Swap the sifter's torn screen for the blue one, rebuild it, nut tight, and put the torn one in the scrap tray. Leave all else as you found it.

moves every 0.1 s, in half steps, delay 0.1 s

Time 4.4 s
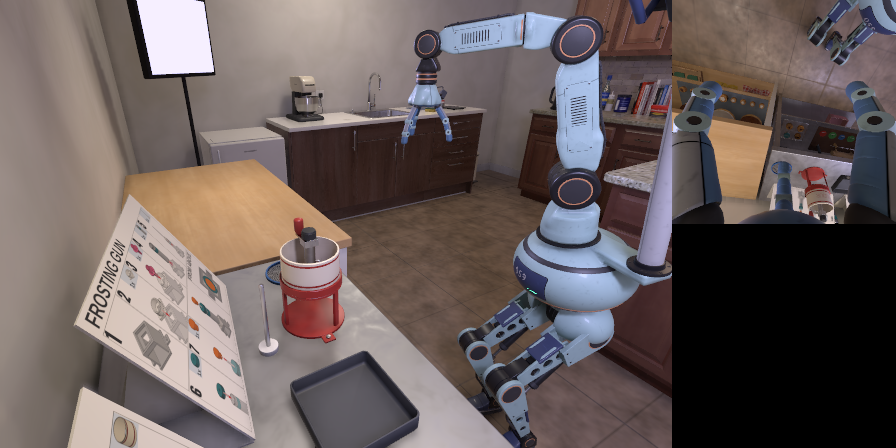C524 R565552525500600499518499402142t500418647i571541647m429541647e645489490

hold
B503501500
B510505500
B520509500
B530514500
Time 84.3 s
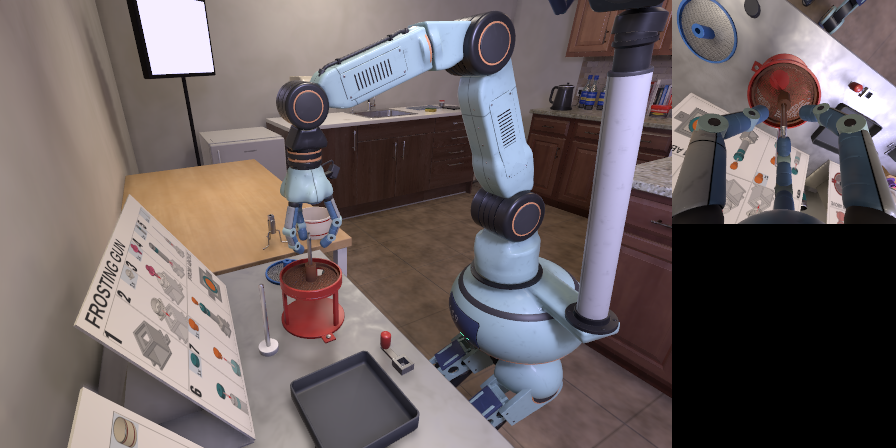C524 R486578401500600500546500411041t500472646i525514646m475514647e564494431

R500558500
R500538500
R500520500
hold
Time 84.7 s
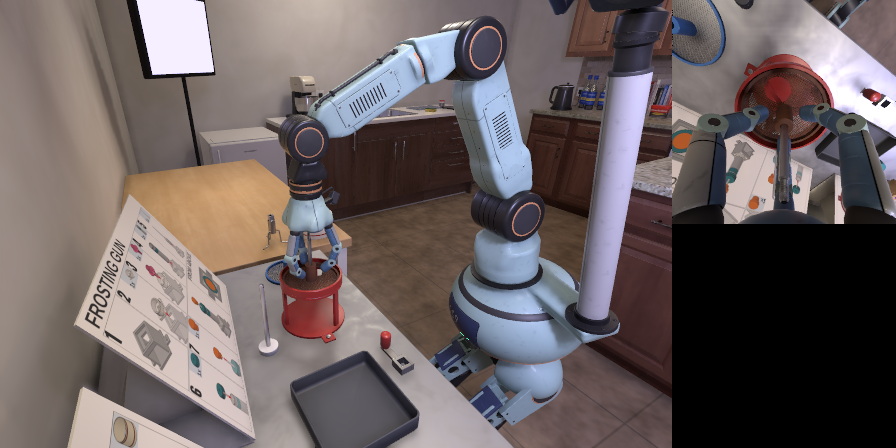C524 R486592400500600500546500411041t500472646i525514646m475514647e561496430

hold
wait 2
Rt500504500i496498500m504498500
hold
Rt500504500i496498500m504498500
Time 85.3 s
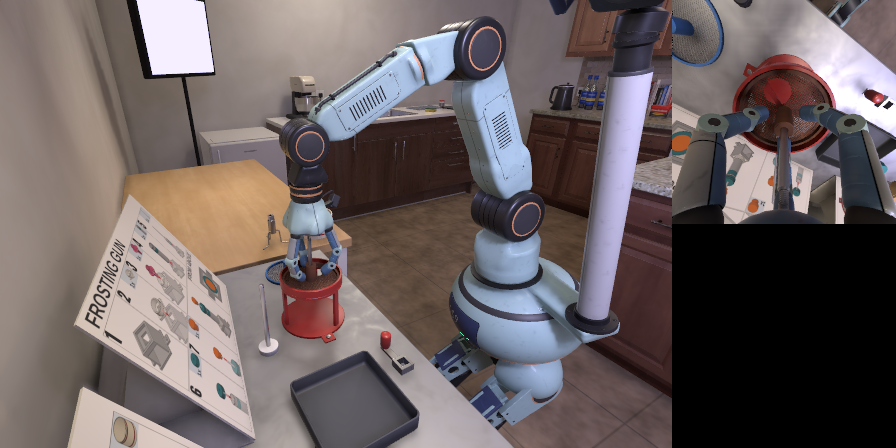C524 R486593401500600500546500411040t500472646i524514646m476514647e561496430

Rt500504500i496498500m504498500
Rt500504500i496498500m504498500
Rt500504500i496498500m504497500
Rt500504500i496497500m504497500
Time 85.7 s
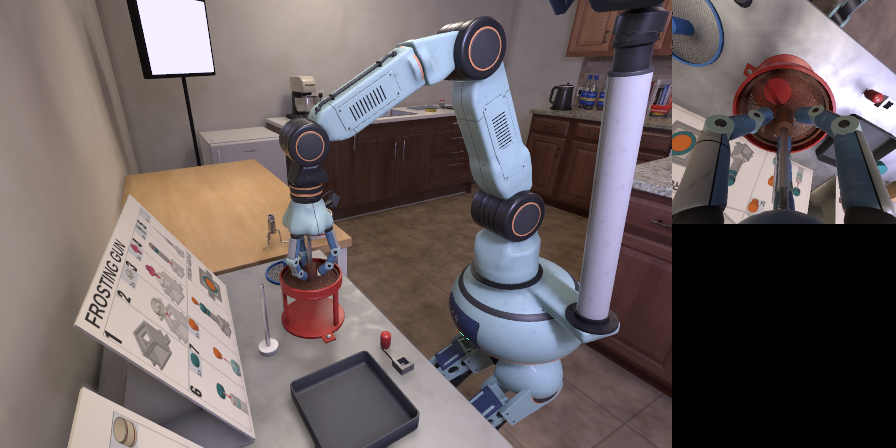C524 R486593401500600500546500411029t500478646i519511646m481511647e561496430

Rt500504500i496497500m504497500
Rt500504500i496497500m504498500
Rt500504500i501500500m505498500
Rt500501500i497498499m503499499
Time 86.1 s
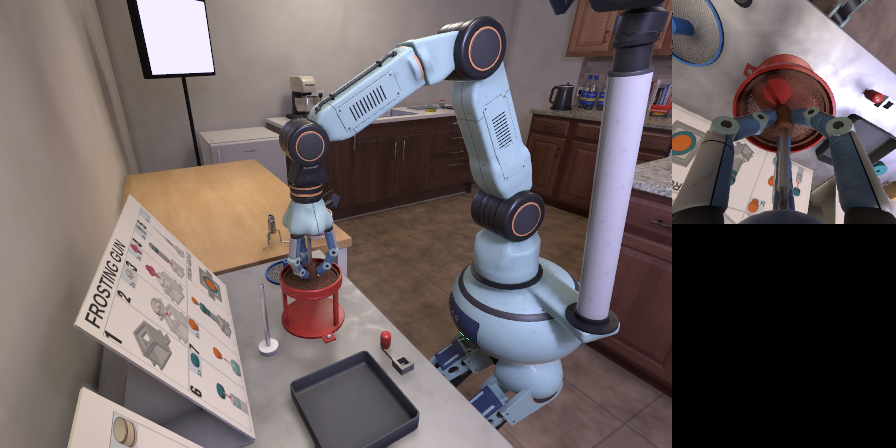C524 R486593401500600500546500411020t500482647i516509647m485508647e561496430

Rt500506497i490494495m509495495
Rt500508496i486492493m511493493
hold
R500496500t500508496i488493494
R500480500i489493494
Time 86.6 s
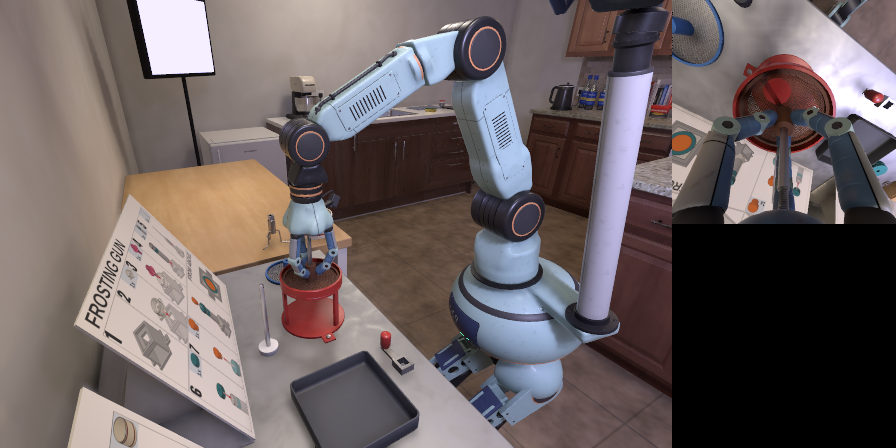C524 R486593401500600500546500411017t500483646i515509646m487507646e561496430

R500460500m510495495
R503442501
R501430502
R500424500
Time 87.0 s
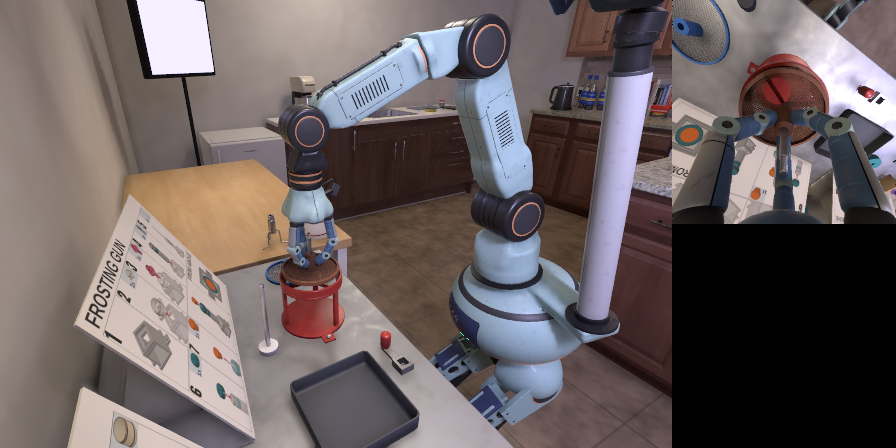C524 R486585401500600500546500411017t500483646i515509646m487507646e563494431

R500424500
R500428500
R500428496
R506432478
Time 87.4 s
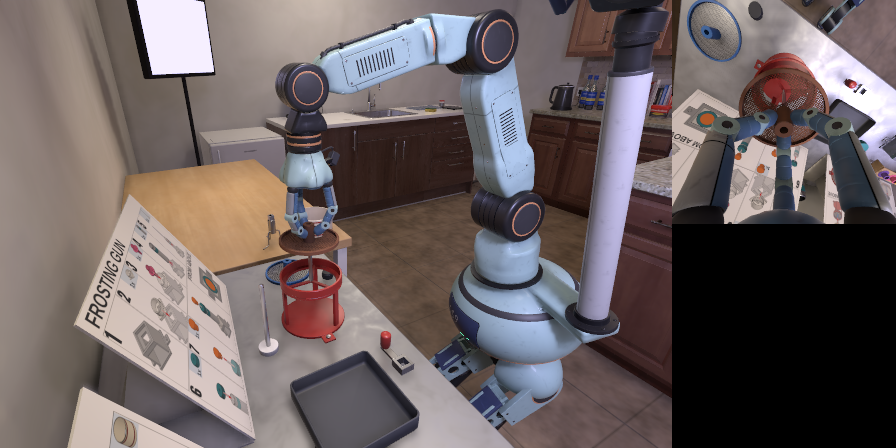C524 R486569401500600499546500411017t500483646i515509646m487508646e567493432

R515442455t500509496i488491493m511494494
R523468428t500511495i486490492m513493493
R530490407t500512494i484490490m514492491
R532502397t500510495i487491492m512493493
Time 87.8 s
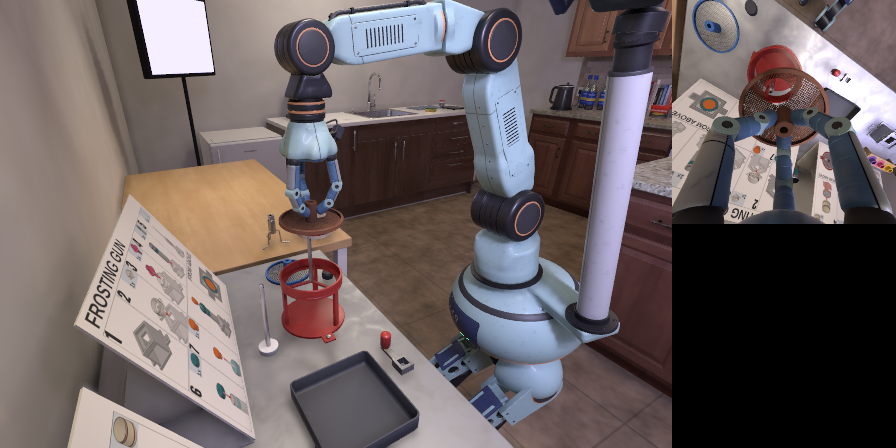C524 R489557392500600500546500411017t500483646i515508646m487507646e567493431

R534508396t500511494i485491491m513492492
R532518397t500512494i484490491
R532528401
R530544407
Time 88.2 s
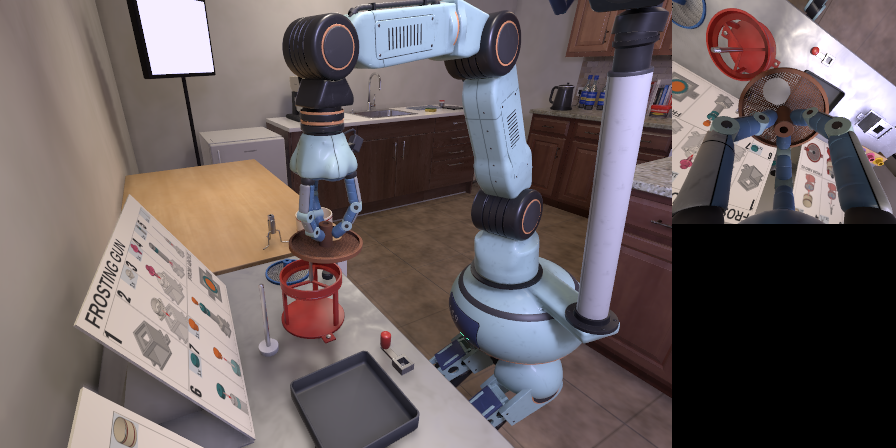C524 R497559369500600500546500411016t500483646i515508646m487507646e565495424

R528558414
R524574426
R520584441
R515596455
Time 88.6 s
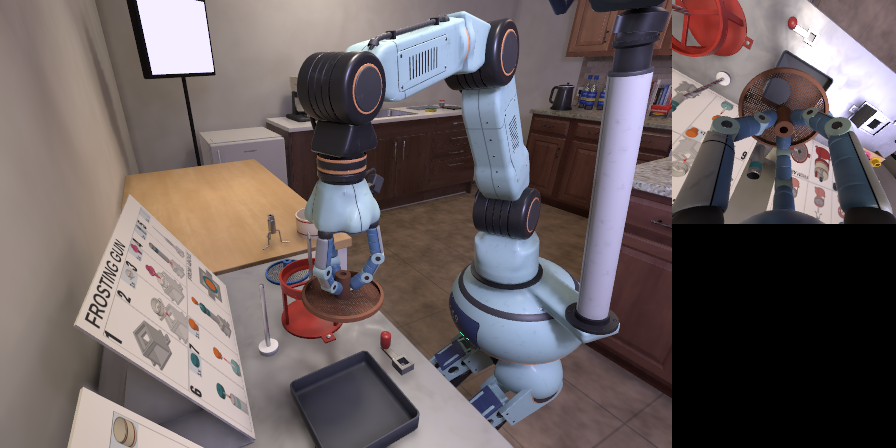C524 R503571351500600501546500411016t500483646i514508646m487507646e561499415

R509602468
R505604481
R503598490
R501576497i485489491m513493493
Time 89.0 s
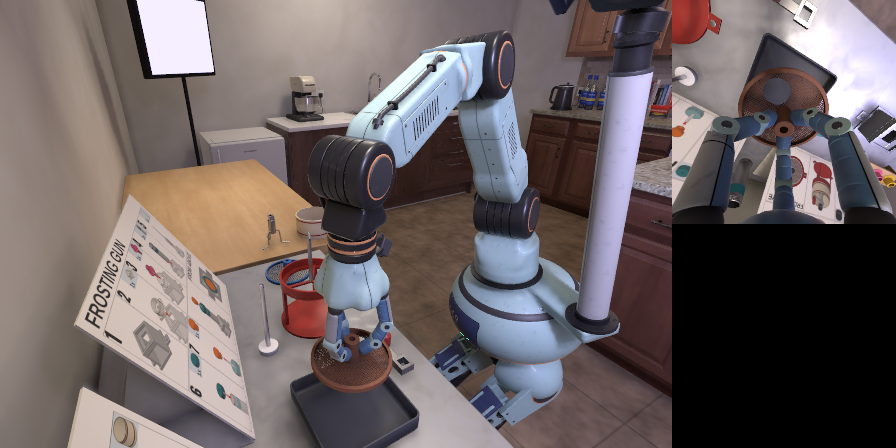C524 R505593343500600500546500411016t500483646i514508646m487507646e557504408

R501550502
R501524502
Rt500508496i490492494m508496496
hold
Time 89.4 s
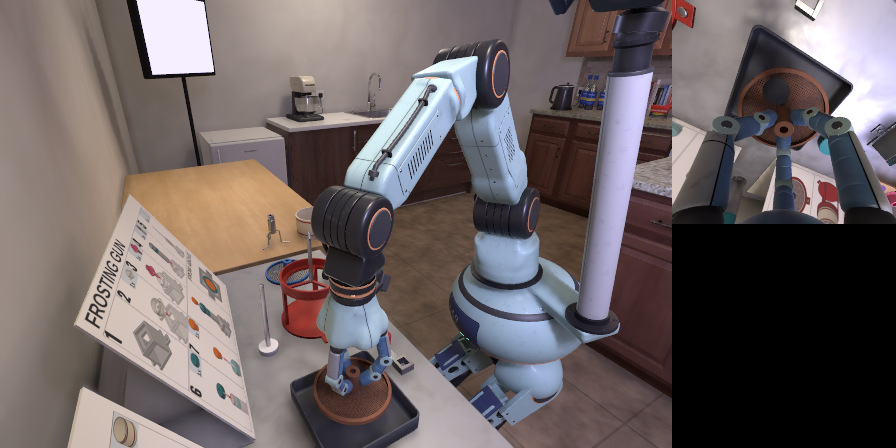C524 R506605343500600500546500411016t500483646i515508646m487507646e555506405

hold
R501514502
R499530503
R499540503
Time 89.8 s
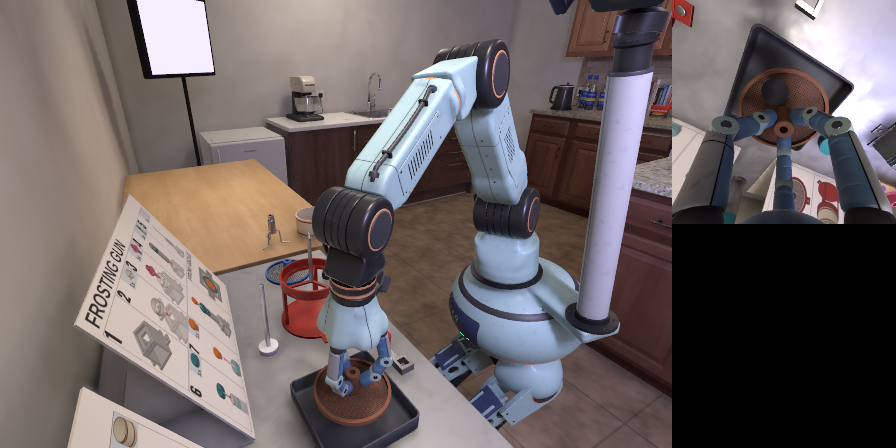C524 R506606343500600500546500411017t500482646i515507646m487507646e555506405

R501544502
R500540500
R500528500
R500514500i488493494m507494496
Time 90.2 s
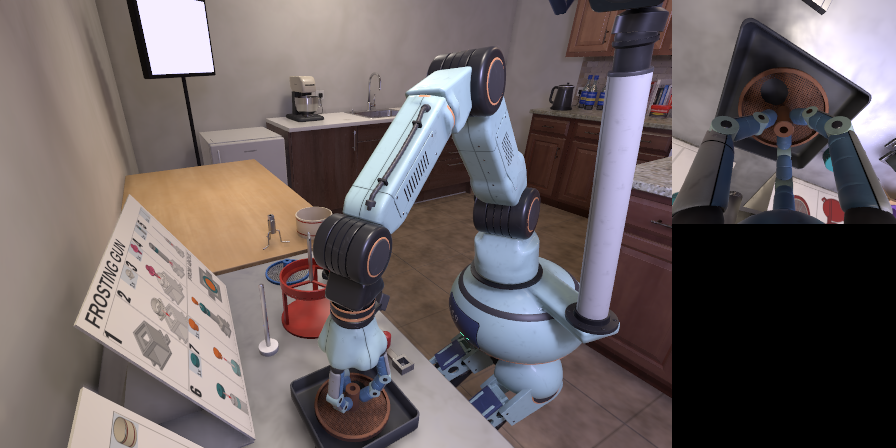C524 R506615343500600500546500411017t500482646i515507646m487508646e553509403

hold
Rt501510496i487493493m509493495
Rt501512495i485492492m511493494
Rt501509496i488493494m509494495
Rt500503499i496498499m503498499
Rt500499500i501500500m499500500
Rt500496500i503501500m497502500
Rt500495500i504502500m496502500
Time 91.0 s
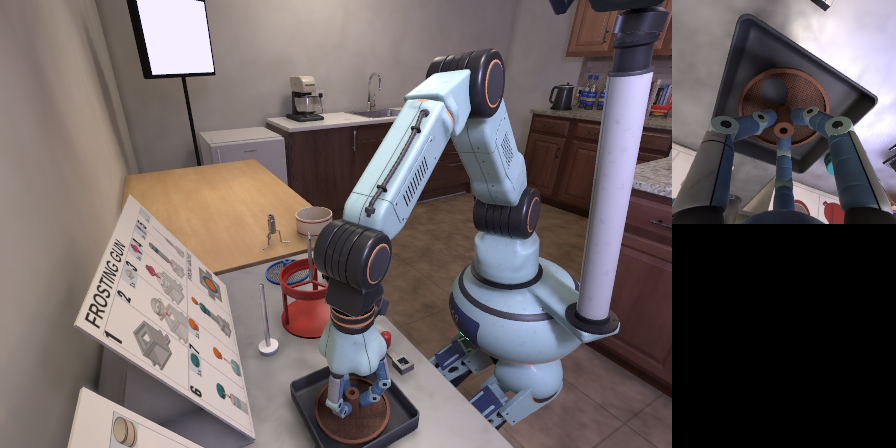C524 R506616343500600500545500411019t500481646i516508646m486508646e552509402

Rt500489500i510506500m489507500
Rt500492500i508506500
Rm493504500
Ri502502500
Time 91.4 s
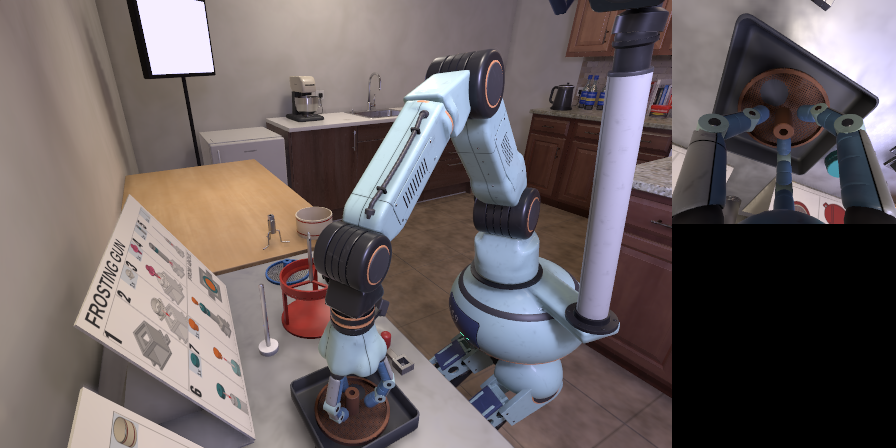C524 R506617343500600500545500411037t500472646i523512646m478513646e552509402

Rt500500501m499500501
hold
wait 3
R500482500
R500458500
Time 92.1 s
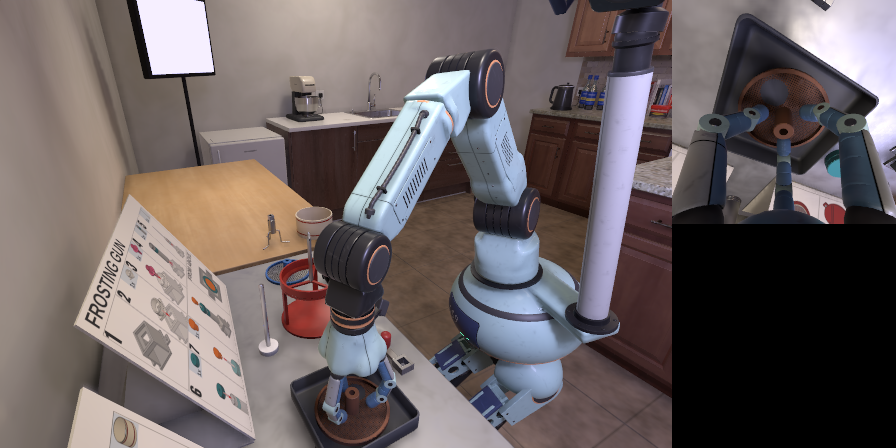C524 R506616343500600500545500411042t500471647i525514646m475514647e552509402

R501432502
R499412503
R497400508
R494394517
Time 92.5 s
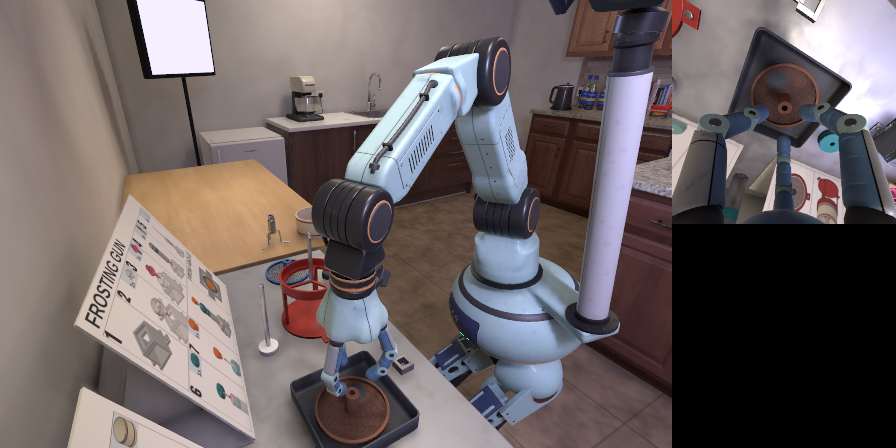C524 R505600344500600500546500411042t500471647i525514646m475514647e556505406

R489392532
R483398545
R477412561
R472424576
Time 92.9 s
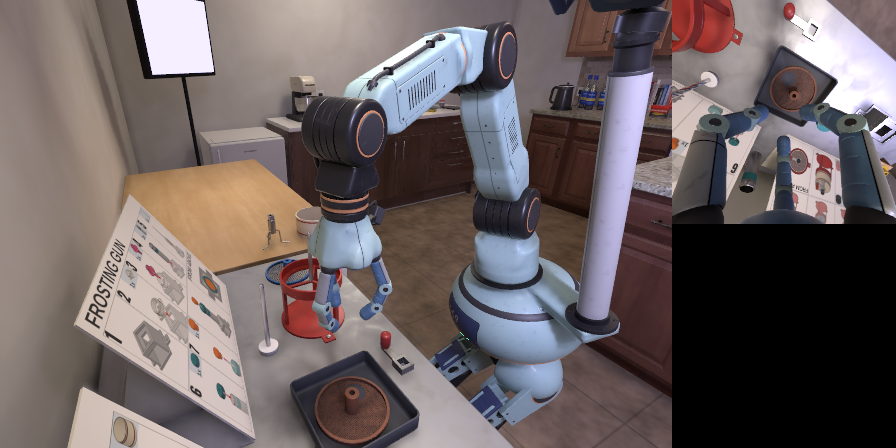C524 R502577352500600499546499411042t500471647i525514646m475514647e560500414

R466440589
R464454598
R461472603
R460486606
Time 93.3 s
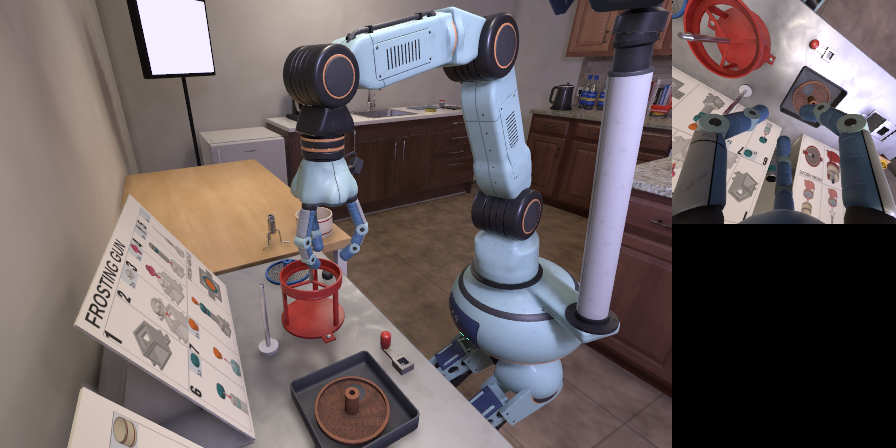C524 R495565371500600499546499411042t500471647i525514646m475514647e564495423

R460494606
R460498606
R460500606
R461502608
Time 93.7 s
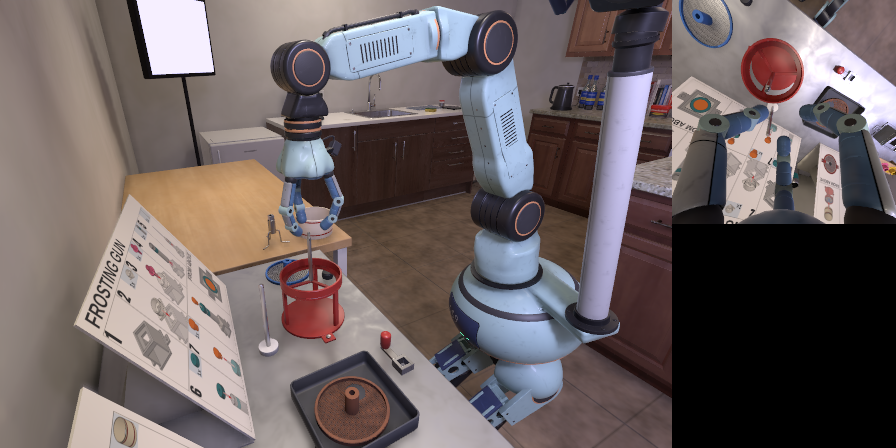C524 R486564394500600499546499411042t500471647i525514646m475514647e565494430

R460504606
R458510607
R460520606
R462532601
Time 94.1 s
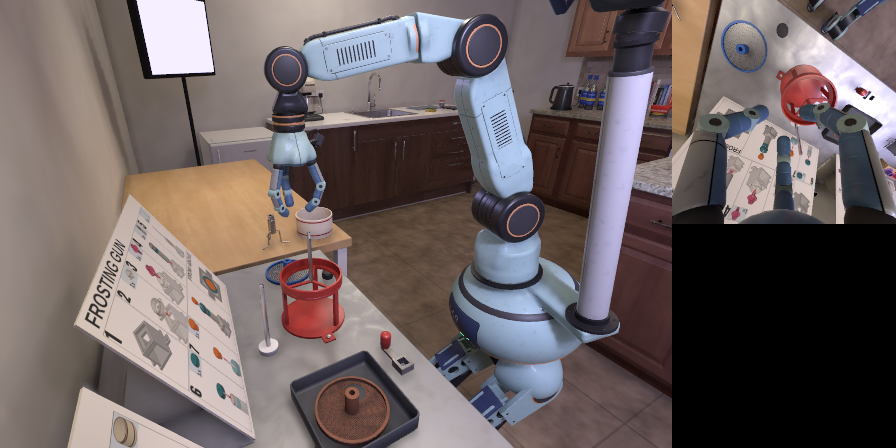C524 R477566418500600499546499411042t500471647i525514646m475514647e563494434

R465550591
R468568582
R473586567
R479600551
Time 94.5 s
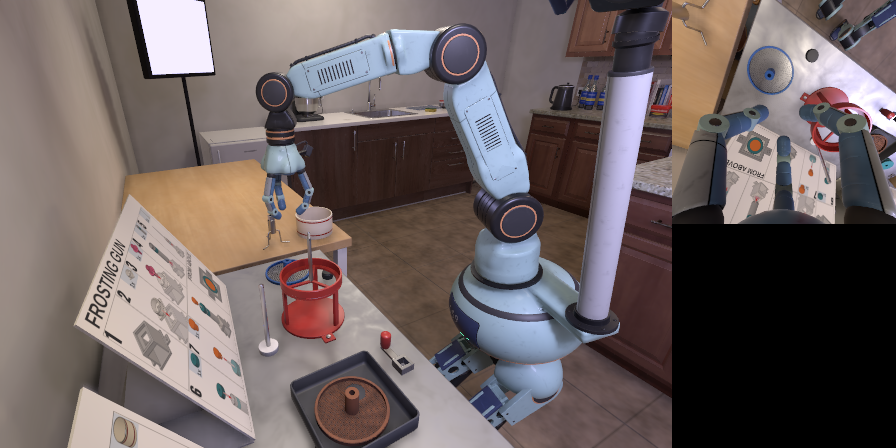C524 R471575435500600499546499411042t500471647i525514646m475514647e556497438

R487606533
R493604520
R497582510
R499556503
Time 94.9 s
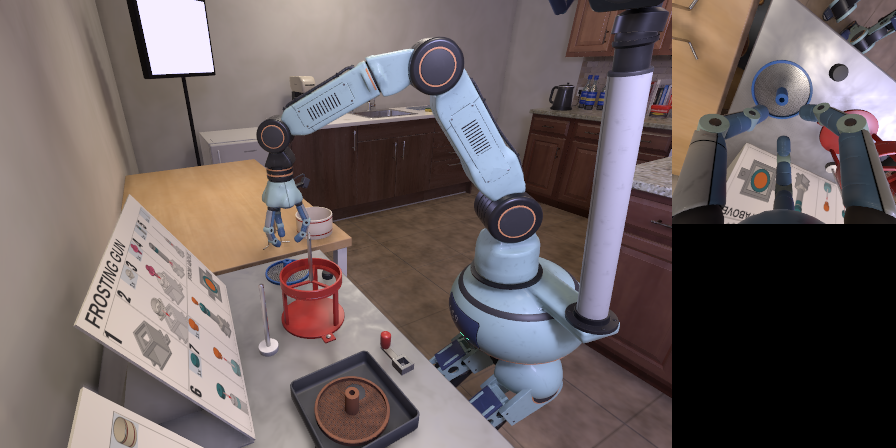C524 R467600444500600499546499411042t500471647i525514646m475514647e548502440

R500528500
hold
R502500499
hold
